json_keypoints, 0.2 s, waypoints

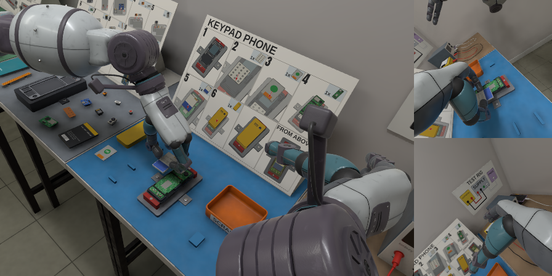R 664 -258 293, 66 60 -45, 63 -77 -11, 119, tips 21 -14 152, 30 130 154, 6 130 155. L 655 43 56, 0 -1 -100, -1 100 -1, 15, tips 25 -33 134, 26 -81 136, 9 -56 79. Camera 321 -302 586, 59 43 -68, 65 -75 9
{"right": {"points": [584.3, -329.6, 347.9, 620.0, -204.1, 300.8, 707.1, -311.4, 286.0], "thumb": [21.3, -13.5, 151.9], "index": [30.0, 129.5, 153.6], "middle": [5.7, 130.2, 154.5]}, "left": {"points": [655.5, 43.4, 176.0, 655.1, 60.2, 55.9, 655.6, 25.0, 56.1], "thumb": [24.9, -33.0, 133.9], "index": [26.0, -80.9, 136.0], "middle": [8.6, -56.2, 79.0]}}

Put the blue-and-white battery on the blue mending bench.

{"right": {"points": [584.5, -329.2, 347.7, 620.2, -203.7, 300.6, 707.2, -311.1, 285.7]}, "left": {"points": [712.4, 112.2, 168.8, 712.1, 121.5, 48.8, 712.2, 101.5, 48.9], "thumb": [25.1, -41.6, 130.3], "index": [27.2, -72.4, 132.1], "middle": [8.6, -55.6, 78.9]}}
